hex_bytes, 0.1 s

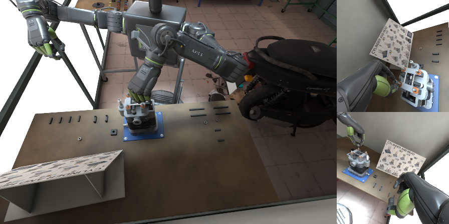R -402 403 526, 25 97 3, 12 0 -99, 15, tips 17 26 107, 17 68 108, 7 43 74, -10 40 66, -21 39 59. L -81 447 352, 0 100 -2, 62 1 78, 2, tips 15 -36 124, 16 -60 125, 7 -45 63, -10 -42 56, -22 -42 51. Base. Camera 1498, 3 83 55, 100 -3 0

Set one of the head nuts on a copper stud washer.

800800800800800800D648008008008008008008008008008008008008008008007F97FC80F800800800FFF800800800800800800800800800800800800800800800800800800
